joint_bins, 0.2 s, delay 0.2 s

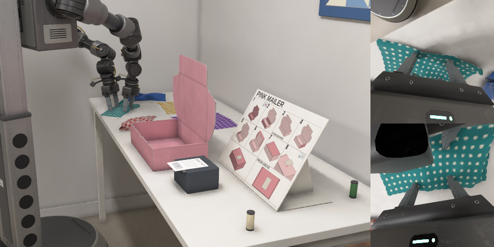R joints 70 -14 -124 44 -51 14 33, 513 51 797, -10 14 -98, 83 56 0, 73. L joints 59 22 -95 87 -60 -29 91, 469 116 796, 9 -14 -99, 83 56 0, 73. Torso joints 856. Base. Camera -785 -1880 1412, 63 72 -29, 75 -66 1

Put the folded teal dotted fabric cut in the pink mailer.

127 127 127 125 129 129 127 169 127 128 128 127 129 128 127 169 128 128 128 128
